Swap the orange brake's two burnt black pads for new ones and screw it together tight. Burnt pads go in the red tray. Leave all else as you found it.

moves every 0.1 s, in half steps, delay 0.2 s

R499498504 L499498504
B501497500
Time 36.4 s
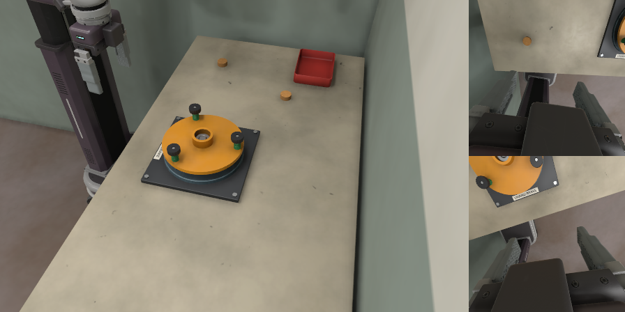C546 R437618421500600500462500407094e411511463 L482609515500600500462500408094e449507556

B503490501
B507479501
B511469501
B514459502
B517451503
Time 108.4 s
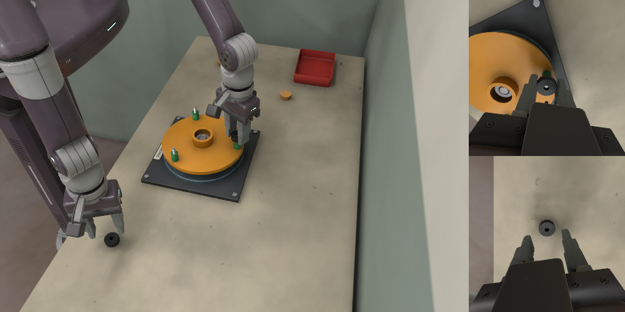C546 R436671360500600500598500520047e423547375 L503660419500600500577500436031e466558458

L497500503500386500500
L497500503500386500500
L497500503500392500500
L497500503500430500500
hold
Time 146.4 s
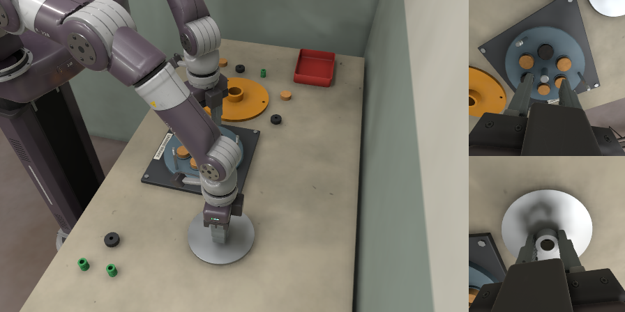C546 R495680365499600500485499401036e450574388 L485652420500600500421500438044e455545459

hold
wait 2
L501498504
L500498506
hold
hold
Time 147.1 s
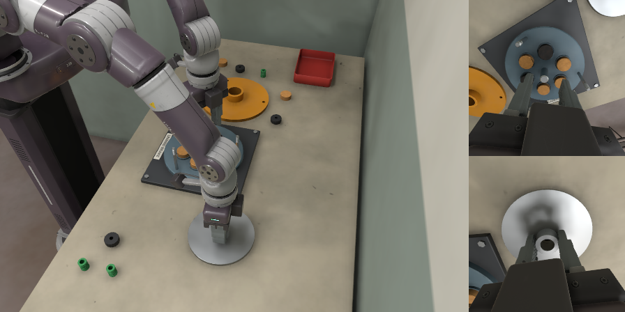C546 R496680365500600500485500401036e450575388 L485652420500600500421500438044e455545458

L499496504
hold
R499504504500500500519
hold
hold
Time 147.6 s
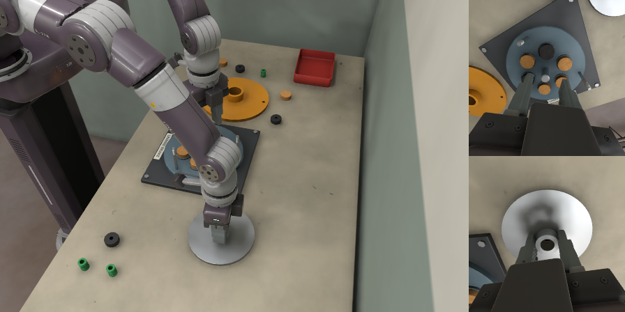C546 R496680365500600500485500401036e450575388 L485652420500600500421500438044e455545459

hold
R498482501 L498498508500494500500
R498452501 L497498524500482500500
R498436501 L497498541500474500500
R498450499 L494502557500470500500
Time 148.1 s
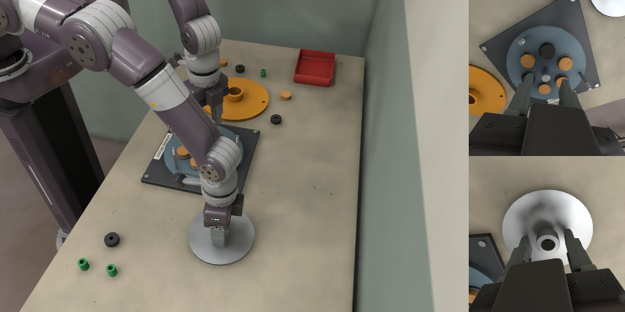C546 R496679365500600500485500401055e450575388 L485652421500600500423500436044e455545459

R498474499 L495506561500470500500
R498490499 L497510555500470500500
L498512543500470500500
L497514532500470500500
L498510520500476500500
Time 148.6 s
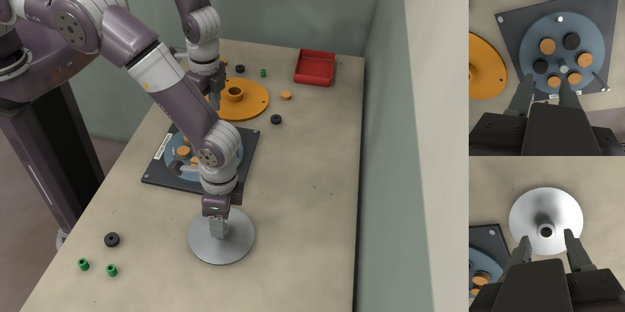C546 R495670365500600500485500401055e449567388 L485653433500600499441500419044e456541465

L497504512500486500500
hold
hold
hold
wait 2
R498498506
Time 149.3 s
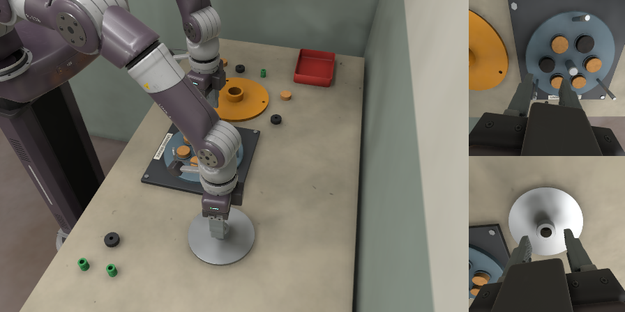C546 R495670365500600500485500401055e449567388 L485655438500600499456500410044e457541467

L498498501
hold
hold
R499514502 L498522499
R499532502 L498546499
R498540501 L498558501
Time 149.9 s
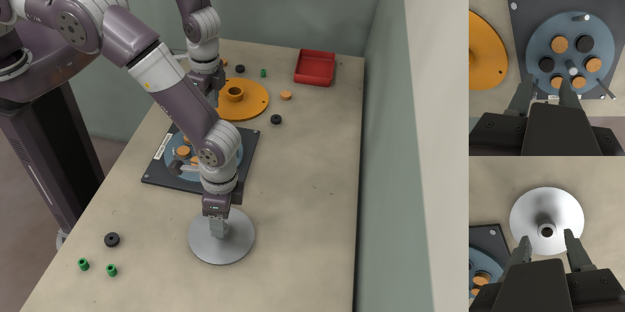C546 R495670365500600500485500401055e449567388 L484655438500600500456500410044e457541466

R499536502 L500558500
R498526501 L498558501
R498514501498500499460 L497554503
R498504501500500500460 L497536503
R499500504500500500463 L497520503
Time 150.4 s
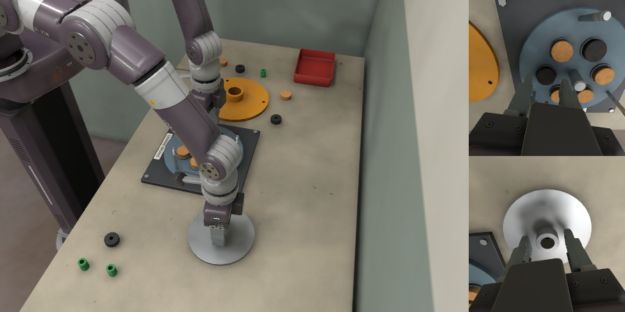C546 R496679365500600500485500401055e450574388 L485668437500600500456500410044e461552462

hold
L500500500
hold
L499498502500500500460
L499498504500500500460
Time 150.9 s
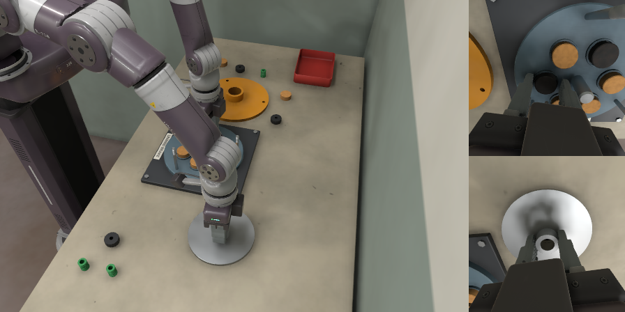C546 R495680365500600500485500401036e450575388 L484675437500600500456500410044e462557461

L499500502500500500466
hold
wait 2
L498468501
L498434501
L499406502
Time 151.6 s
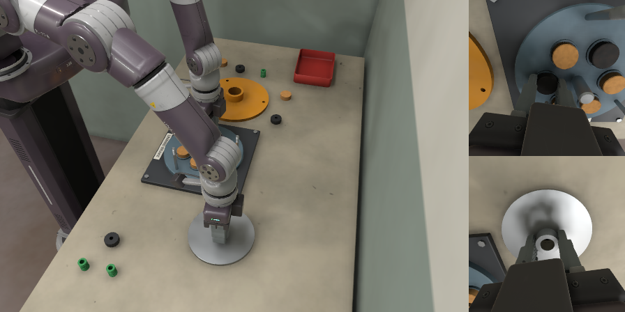C546 R495680365500600500485500401036e450575388 L484675438500600500456500410032e462557461

L504400507
L528420533500496500500
L555448563499492498500
L572476585497492495500
L576488592498492493500
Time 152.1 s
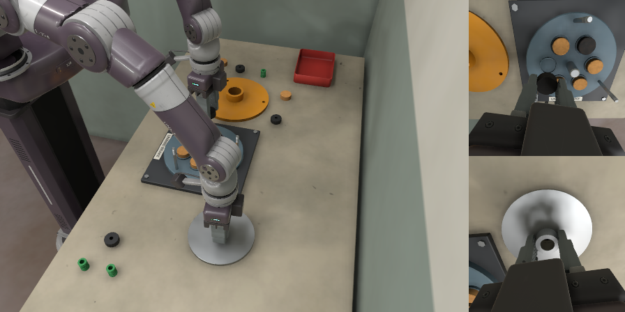C546 R495680365500600500485500401036e450575388 L485657438501600499456500410032e458541468

L575498594500492492500
L576502592500490492500
L577506595498490493500
L577508595498490493500
L578510593500492492500
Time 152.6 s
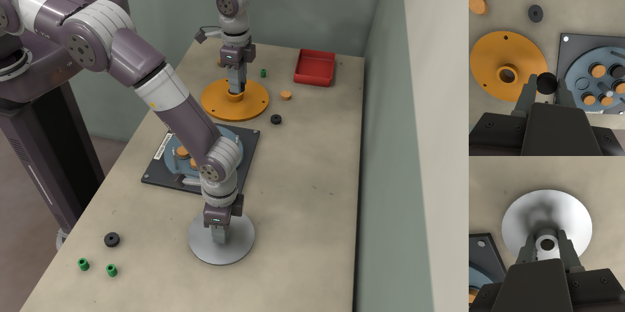C546 R495680365500600500485500401036e450575388 L506652462505600497464499407032e467539483

L578512593500492492500
L576512592500490492500
L575514594500490492500
L575516594500492492500
L576516592498492491500
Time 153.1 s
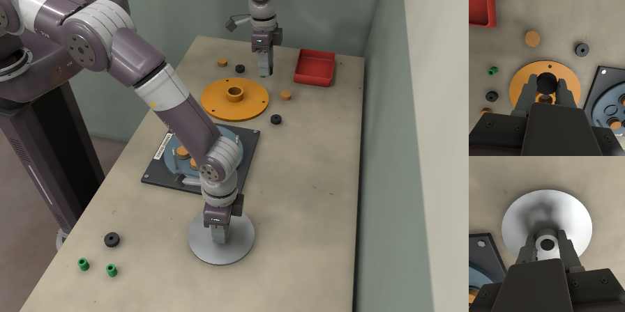C546 R495680365500600500485500401036e450575388 L526655485511599496471499404032e477545497

L574518592498490491500
L576520592500490492500
L576522592500490492500
L574522590500490492500
L571526587500492492500
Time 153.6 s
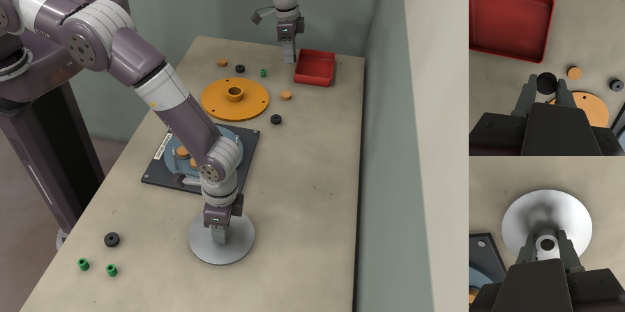C546 R495680365500600500485500401036e450575388 L546660508517598495479499402032e485557511

L566526581500492492500
L552524567501490490500
L536518548501490490500
L520510526
hold
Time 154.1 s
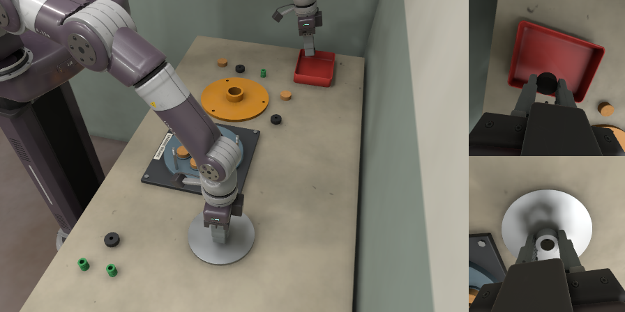C546 R496680365500600500485500401036e450575388 L564667528523597496487499401032e491576522

hold
hold
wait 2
L497498497
hold
hold
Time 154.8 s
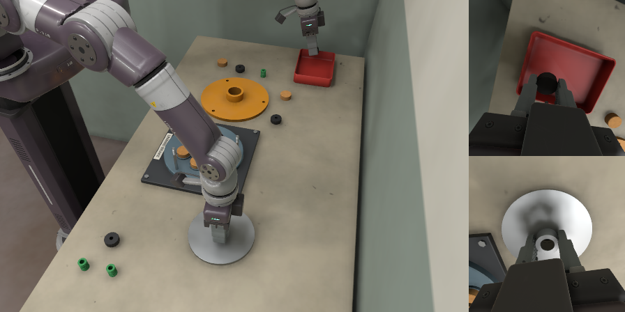C546 R496680365500600500485500401036e450575388 L567669531526597497489500401032e491580523

hold
L505506497
L512518495
L508530494
L501532498
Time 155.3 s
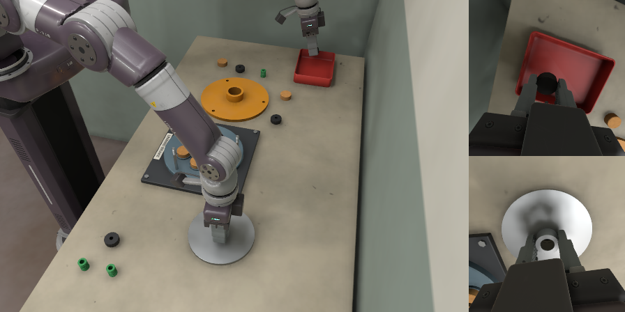C546 R496680365500600500485500401036e450575388 L567669531526597497489500401032e492582523

L498532499
L498526499
L496522499
L498514499
L496508501
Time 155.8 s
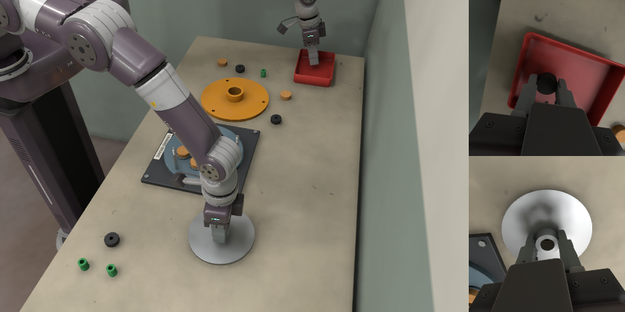C546 R496680365500600500485500401036e450575388 L569678530525597497489500401032e492593523

hold
hold
L494502500500500500511
hold
hold
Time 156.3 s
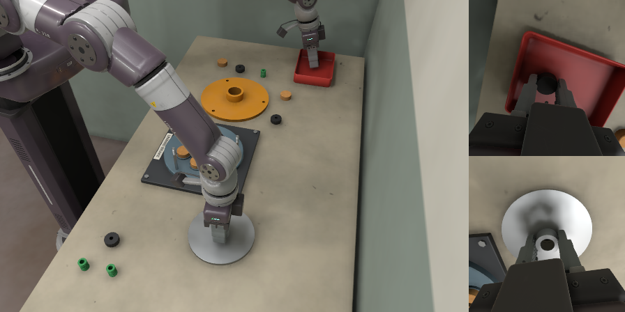C546 R496680365500600500485500401036e450575388 L569679530526597497489500401032e491595523

hold
L498480499
L498448499
L486432482501504502507
L463440448502510509500
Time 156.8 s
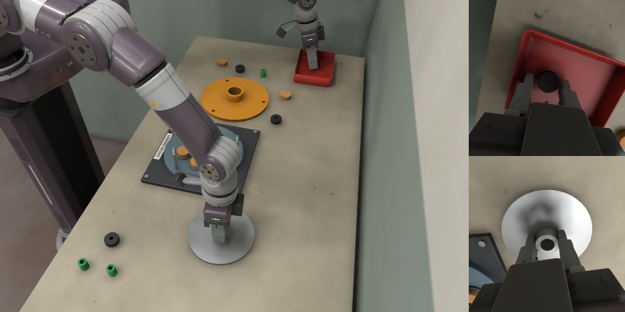C546 R496680365500600500485500401036e450575388 L569679530526597497489500401043e492594523

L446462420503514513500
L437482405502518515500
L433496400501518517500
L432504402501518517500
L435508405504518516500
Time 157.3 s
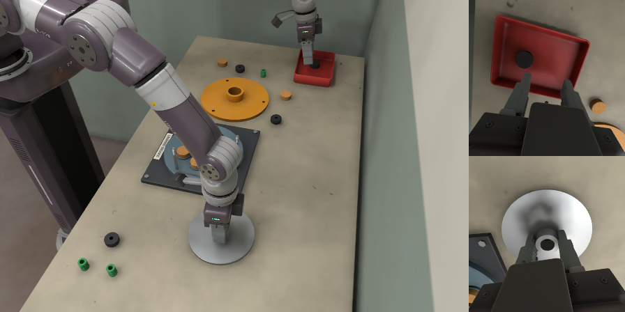C546 R496680365499600500485500401036e450575388 L560667516519598497480501402050e491573515

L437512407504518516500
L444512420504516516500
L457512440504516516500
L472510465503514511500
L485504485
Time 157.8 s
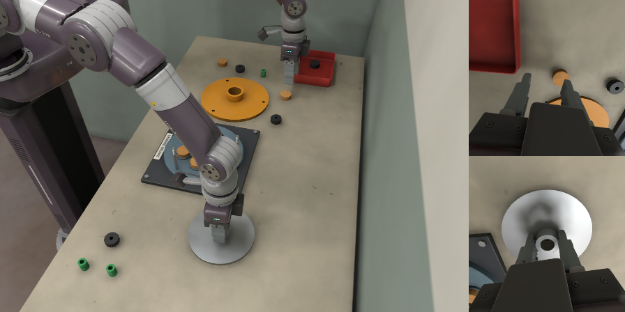C546 R496680365499600500485500401036e450575388 L544670493505600498465500406050e489567501

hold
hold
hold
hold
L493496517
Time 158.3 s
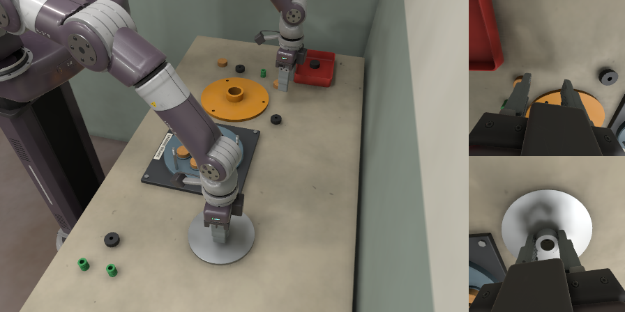C546 R496680365499600500485500401036e450575388 L540671488500600500460500409050e489568498

L488496536
L485496552
L484498556
L486500548
L488502534
